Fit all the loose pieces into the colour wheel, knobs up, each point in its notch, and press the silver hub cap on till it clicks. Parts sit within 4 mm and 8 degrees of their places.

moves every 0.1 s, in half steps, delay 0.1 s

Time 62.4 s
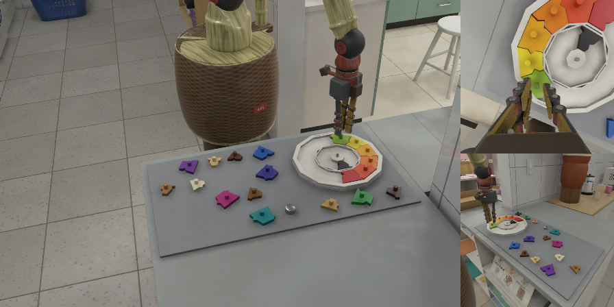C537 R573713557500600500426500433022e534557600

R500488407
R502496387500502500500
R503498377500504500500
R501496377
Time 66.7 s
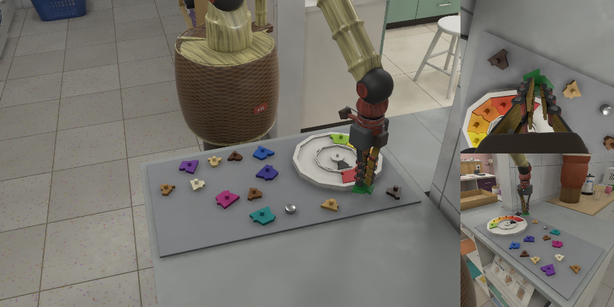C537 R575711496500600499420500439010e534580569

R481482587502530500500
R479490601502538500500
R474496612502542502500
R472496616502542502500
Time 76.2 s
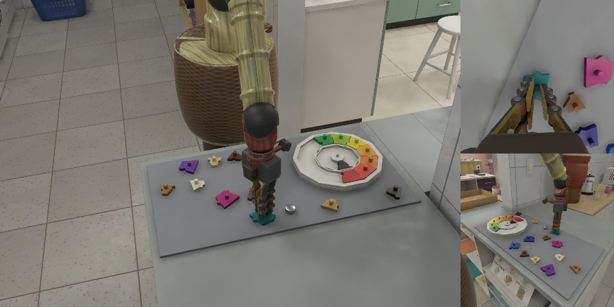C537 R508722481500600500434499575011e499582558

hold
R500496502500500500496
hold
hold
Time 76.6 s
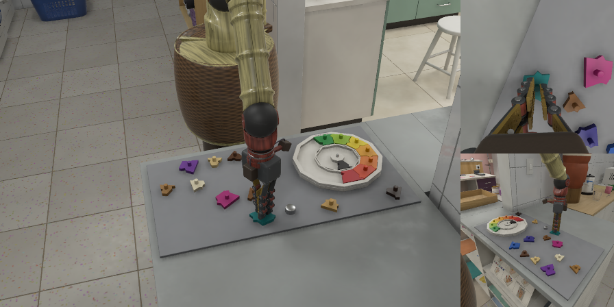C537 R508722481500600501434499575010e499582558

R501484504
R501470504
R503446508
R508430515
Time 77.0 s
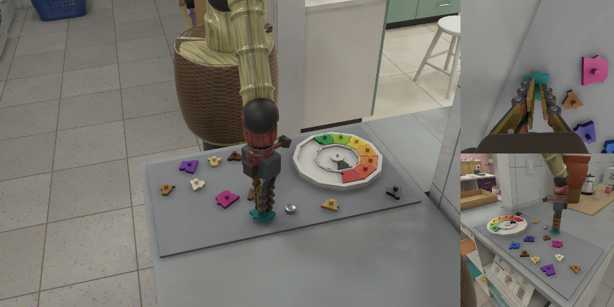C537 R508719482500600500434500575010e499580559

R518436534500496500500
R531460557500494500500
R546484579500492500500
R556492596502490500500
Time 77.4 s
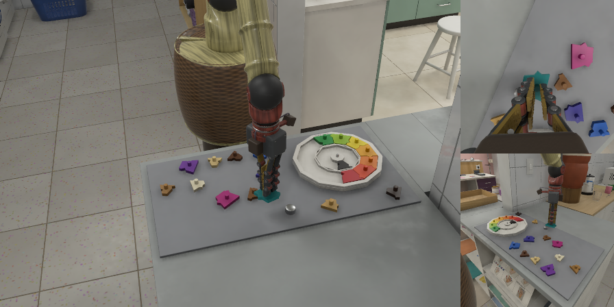C537 R513708490500600499432500573010e500570567

R562496607502488500500
R564496609502488500500
R562496609502488500500
R562498609502490500500
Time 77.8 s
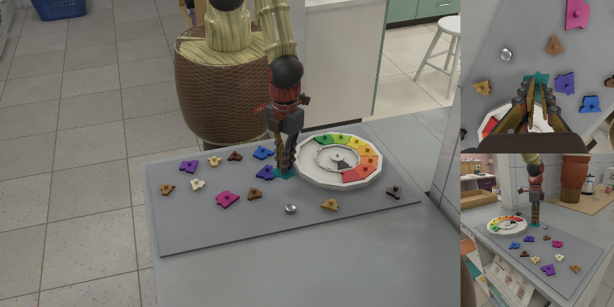C537 R526708512499600499426500567010e507561578

R562496607502490498500
R562498609502488498500
R562496605502488498500
R559498601502490500500
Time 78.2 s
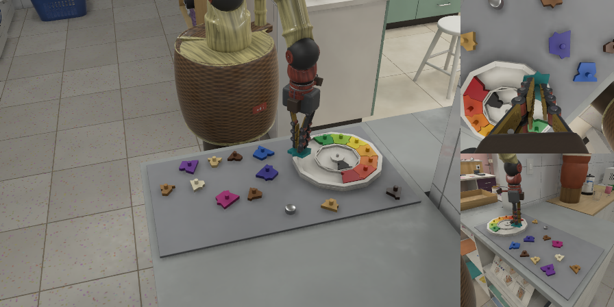C537 R539708535499600499421500561010e514555590

R551498586502490500500
R539504568502492500500
R521512540502496498500
R508518519
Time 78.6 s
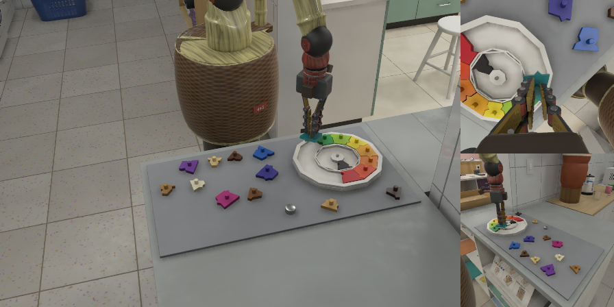C537 R549709552499600499417499556010e520552600

R501522506
R498522500
R498514500
R498506500
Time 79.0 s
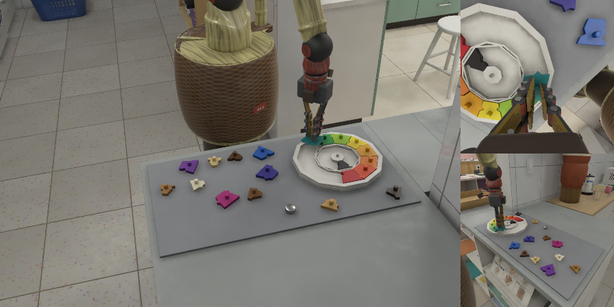C537 R550714553500600500417499556010e522554598

hold
hold
hold
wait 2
R496498499
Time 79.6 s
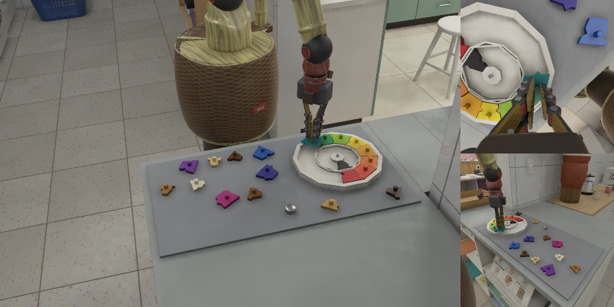C537 R550715553500600500417500556010e522555597

hold
hold
R498496500
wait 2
R498498500
R498502502
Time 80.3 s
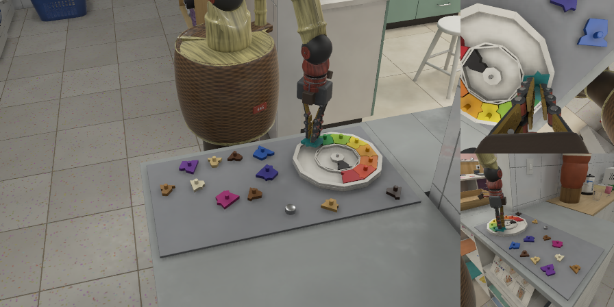C537 R550715553500600500417500556010e522555597

R498504502
R498506502
R498506500
R496506501
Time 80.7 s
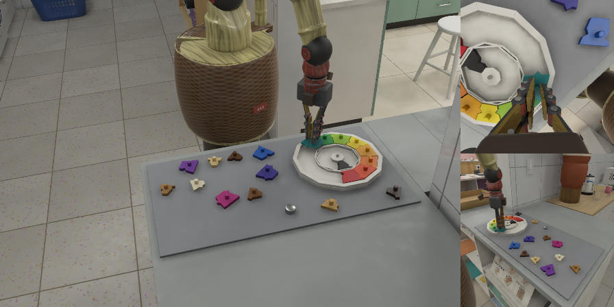C537 R550716553500600500417500556010e523556596

R496506501
R498506502
R498506502
R498506502
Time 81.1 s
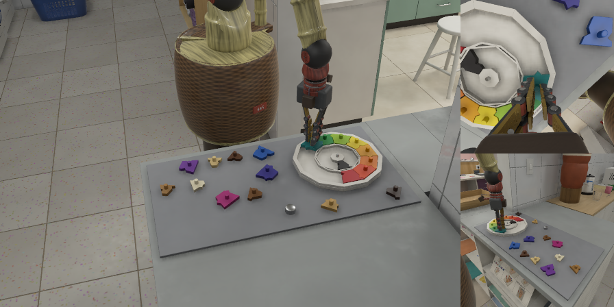C537 R550718553500600500417500556010e523557595

hold
R498500500
hold
hold
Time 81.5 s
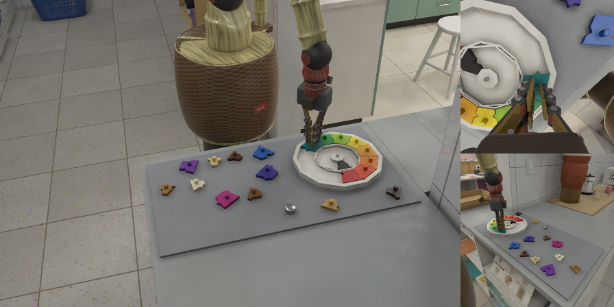C537 R550719553500600500417500556010e524558595

R496498501500500500515
R496498501500500500512
hold
hold
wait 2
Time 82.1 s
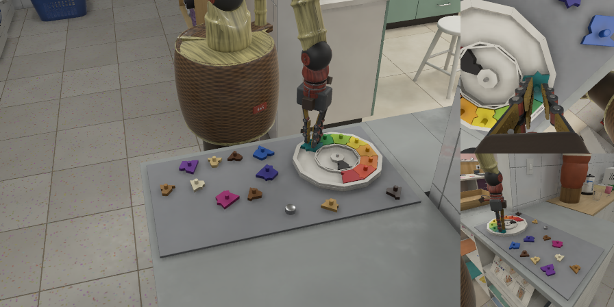C537 R550719553500600500417500556019e524558594

hold
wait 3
R498490500
R498480500
R492464501
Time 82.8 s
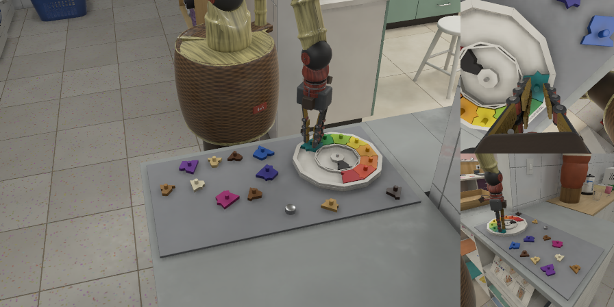C537 R550718553500600500417500556022e524558595

R484454500500504500500
R462460499500512500500
R435476496500520500500
R404490494500528500500
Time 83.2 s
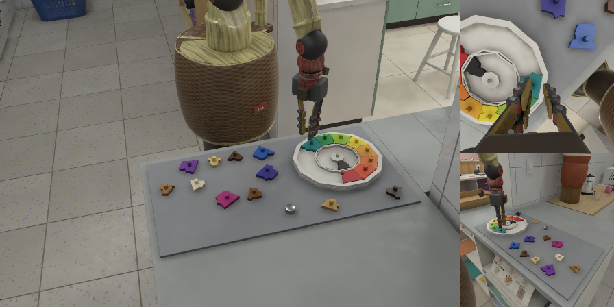C537 R544711553500600500420500560022e519552599

R386494490500534500500
R382498493500536500500
R393502495500534502500
R421510496500524502500
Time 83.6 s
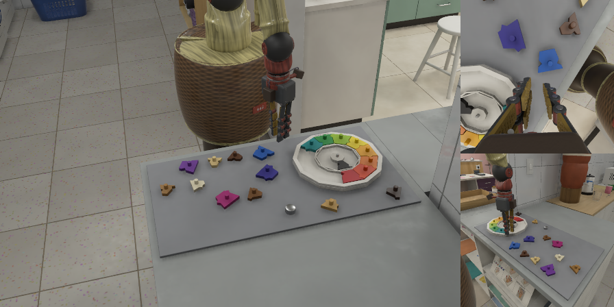C537 R522710551501600500437501578022e507550599

R449516498500516502500
R476520499
R492518501
R498512502
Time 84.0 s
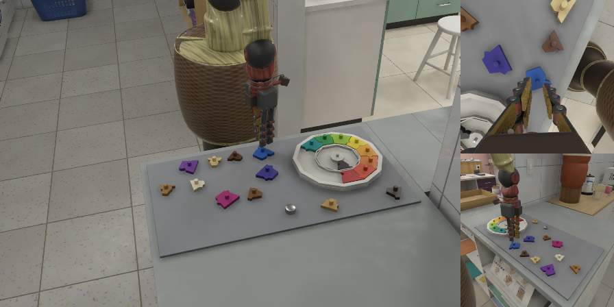C537 R512714550501600501445500584022e501551595

hold
R498500502
hold
hold
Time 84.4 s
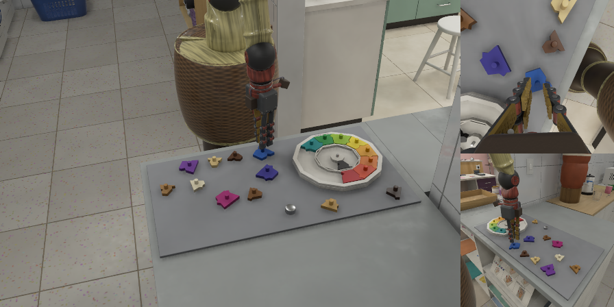C537 R512716550500600500445500584022e502553594

R500496502
hold
hold
R501498504
hold
R501496504
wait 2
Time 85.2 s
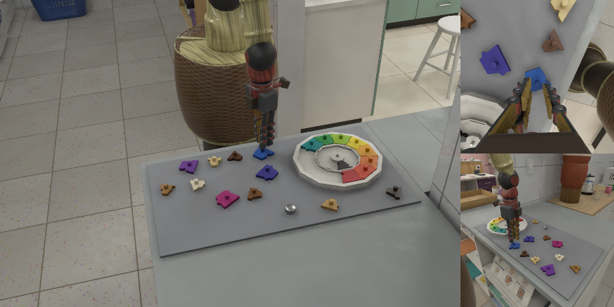C537 R512716551500600500445500584022e502553594

hold
R498504502
R498512502
R500520502
R500524502500500500485
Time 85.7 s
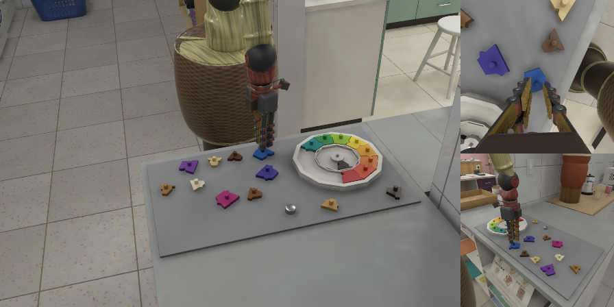C537 R512718551500600500445500584022e502553593

R500520502
R498512502
hold
R498498502
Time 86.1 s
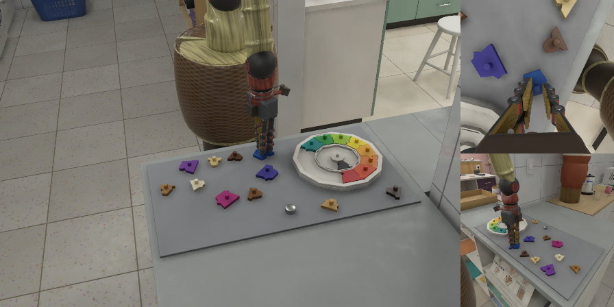C537 R512722551500600501445499584016e503557590

hold
hold
hold
R500498502498500500496
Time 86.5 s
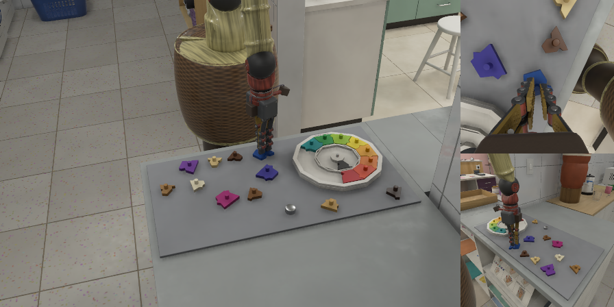C537 R512722551500600501445500584010e503557590

hold
hold
R500486502
R500472502
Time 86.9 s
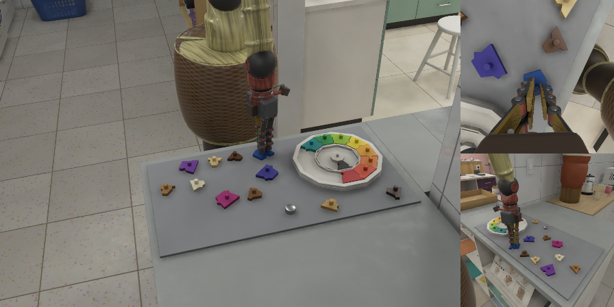C537 R512722551500600500445500584010e503557590

R502448500500498500500
R504432501500490500500
R512440498500474500500
R522462497502458500500
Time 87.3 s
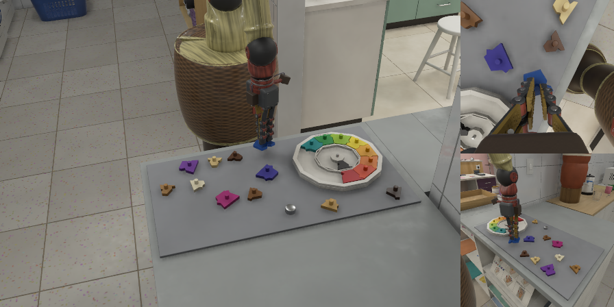C537 R513711551500600499441501581010e502550597

R535482492502440502500
R543494487500424500500
R545498488500416500500
R543496491500414498500
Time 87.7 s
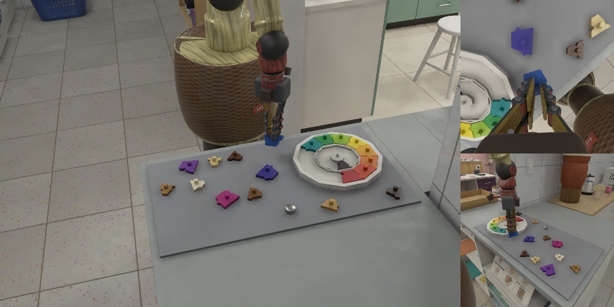C537 R521708548499600500410499544010e504549599

R543494491500414498500
R543496493500414500500
R545498490500414500500
R545498488500414498500
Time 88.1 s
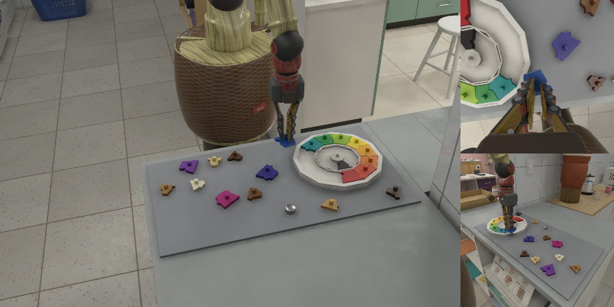C537 R530708546499600500402499482010e509550598

R543498489500416498500
R541498491500420498500
R535498494500432500500
R528502495500446500500
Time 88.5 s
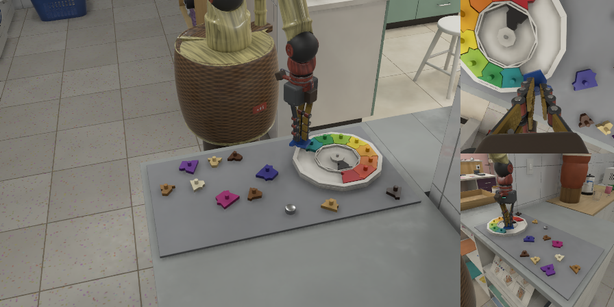C537 R540708543500600500430500429010e514552596

R516510496500466498500
R506516499500484498500
R500522502
R498522502
